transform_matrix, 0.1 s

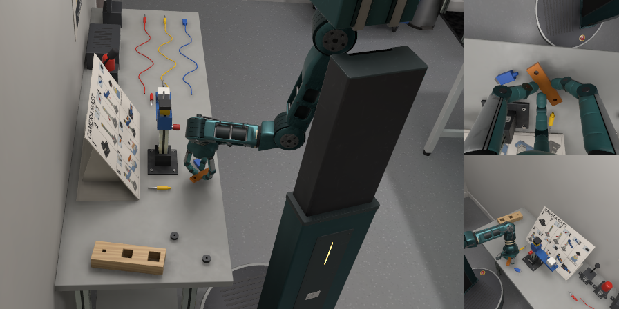R 264 235 47, 0 0 -100, -77 64 0, 20, tips 0 -15 151, 24 14 152, -11 6 152. Base. Camera -961 754 1360, 66 -33 -68, -35 -93 12
matrix: -0.640 -0.769 -0.003 0.264 -0.769 0.640 0.000 0.235 0.001 0.002 -1.000 0.047; gripper: 0.020; thumb: 0.000 -0.015 0.151; index: 0.024 0.014 0.152; middle: -0.011 0.006 0.152
base: 0.000 0.000 0.000

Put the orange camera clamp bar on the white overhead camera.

matrix: -0.514 -0.858 0.006 0.284 -0.858 0.514 0.000 0.229 -0.003 -0.006 -1.000 0.091; gripper: 0.006; thumb: 0.000 -0.013 0.150; index: 0.013 0.008 0.148; middle: -0.005 0.003 0.148
